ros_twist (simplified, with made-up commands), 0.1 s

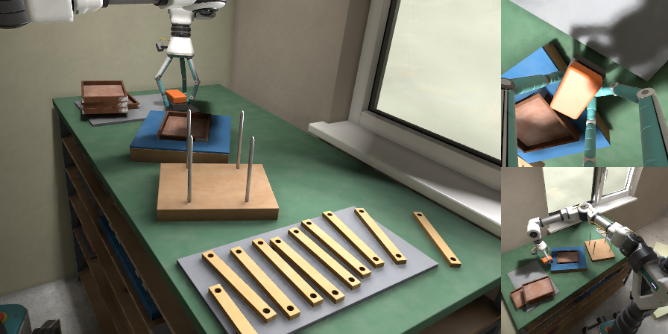R 492 -524 860, -17 1 -99, 36 -93 -7, 37, tips 0 -40 198, 4 16 193, -5 16 193. Base. Camera -809 -496 1290, 88 -18 -44, -16 -98 8

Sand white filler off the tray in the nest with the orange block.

twist: {linear: {x: -0.084, y: 0.046, z: 0.001}, angular: {x: 0.00, y: 0.08, z: -0.01}}
gripper: {position: 0.021}
thumb: {thumb_x: 0.000, thumb_y: 0.000, thumb_z: 0.000}
index: {index_x: 0.000, index_y: 0.000, index_z: 0.000}
middle: {middle_x: 0.000, middle_y: 0.000, middle_z: 0.000}
cmd_vel: {linear: {x: 0.000, y: 0.000}, angular: {z: 0.00}}
